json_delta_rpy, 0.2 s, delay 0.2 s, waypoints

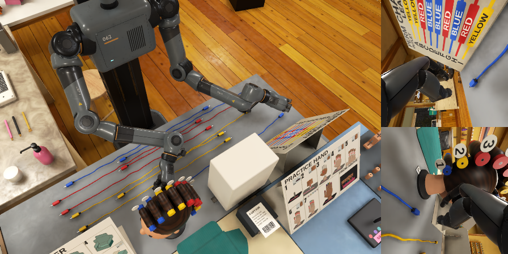R 621 -183 92, -1 -76 -65, 96 -19 21, 12, tips 17 26 124, 25 66 125, 6 44 75, -13 40 67. L 593 554 93, -5 76 -65, -95 -24 -21, 12, tips 17 -26 124, 25 -66 125, 6 -44 75, -13 -40 67. Camera 1031 -274 1196, -45 29 -84, 56 83 -1

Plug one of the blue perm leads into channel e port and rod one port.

{"right": {"position": {"x": 0.0, "y": 0.0, "z": -15.0}, "rotation": {"roll": 0.3, "pitch": 0.2, "yaw": 0.2}, "grip": 0.13, "thumb": {"thumb_x": -0.2, "thumb_y": 0.0, "thumb_z": 0.2}, "index": {"index_x": 0.2, "index_y": 0.3, "index_z": 0.3}, "middle": {"middle_x": 0.0, "middle_y": -0.1, "middle_z": 0.4}, "ring": {"ring_x": 0.0, "ring_y": 0.0, "ring_z": 0.1}}, "left": {"position": {"x": 0.0, "y": 0.0, "z": -15.0}, "rotation": {"roll": 0.1, "pitch": -0.1, "yaw": -0.4}, "thumb": {"thumb_x": 0.0, "thumb_y": -0.5, "thumb_z": 0.0}, "index": {"index_x": 0.3, "index_y": 0.0, "index_z": 0.0}, "middle": {"middle_x": 0.0, "middle_y": 0.1, "middle_z": -0.5}, "ring": {"ring_x": 0.0, "ring_y": -1.0, "ring_z": -0.5}}}
